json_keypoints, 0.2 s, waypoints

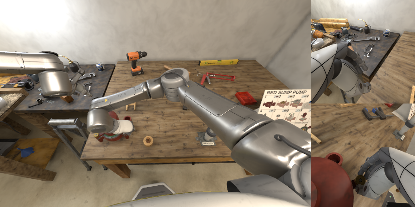R 461 125 92, 14 23 -96, 18 -96 -20, 20, tips 15 31 134, 25 68 135, 7 66 134, -11 47 60. L 625 298 261, 32 -28 -91, -67 -74 0, 31, tips 15 -27 134, 25 -75 135, 7 -74 135, -11 -44 71. Base. Camera 134 -7 689, 65 -9 -76, -14 -99 0
{"right": {"points": [444.2, 97.1, 207.4, 457.6, 144.3, 96.0, 464.7, 105.3, 87.7], "thumb": [15.3, 30.6, 133.7], "index": [25.4, 68.1, 134.8], "middle": [6.7, 66.4, 134.1], "ring": [-10.7, 46.9, 60.2]}, "left": {"points": [587.2, 331.5, 369.8, 608.2, 278.8, 261.0, 642.5, 316.7, 261.3], "thumb": [14.7, -27.2, 133.9], "index": [25.3, -74.5, 135.2], "middle": [6.5, -74.4, 134.6], "ring": [-10.8, -43.9, 71.0]}, "base": [0.0, 0.0, 0.000]}

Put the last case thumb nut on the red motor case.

{"right": {"points": [446.2, 96.7, 207.1, 460.1, 136.9, 94.2, 463.8, 112.3, 88.7], "thumb": [9.4, 44.2, 129.7], "index": [24.3, 62.2, 133.2], "middle": [6.8, 62.5, 133.1], "ring": [-10.6, 46.2, 60.3]}, "left": {"points": [587.3, 331.5, 369.6, 608.2, 278.9, 260.8, 642.5, 316.7, 261.1], "thumb": [14.4, -27.3, 133.9], "index": [25.5, -74.8, 135.2], "middle": [6.0, -75.0, 134.7], "ring": [-10.8, -44.0, 70.7]}, "base": [0.2, -0.1, 0.000]}
